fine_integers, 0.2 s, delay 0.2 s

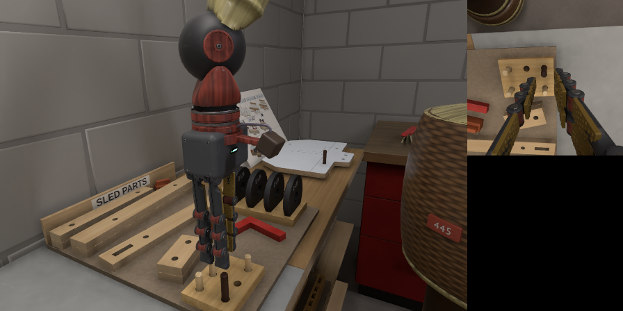R 597 -55 131, 0 0 -100, 76 65 0, 29. Base. Camera 707 321 390, -32 -90 -29, -94 34 -3
59744,-5500,13082,13128,28532,50,2883,0,0,0

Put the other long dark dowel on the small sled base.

59634,-5601,10058,13128,28536,60,2884,-1,-1,0
